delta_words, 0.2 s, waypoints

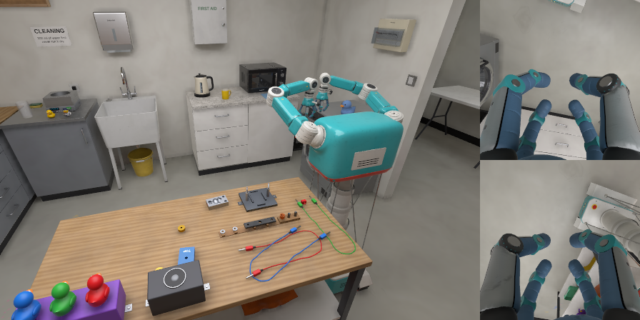R 568 609 1739, 0 100 1, -19 1 -98, 34, tips 0 -24 123, 24 0 123, 0 24 123, -24 0 123. L 442 612 1616, -1 100 -1, -21 -1 -98, 35, tips 0 24 123, 24 0 123, 0 -24 123, -24 0 123. Base. Camera 829, 0 51 86, 100 1 0

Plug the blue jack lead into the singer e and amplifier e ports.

R down 1 away 2 tipaway 0 L down 1 away 2 B492500499
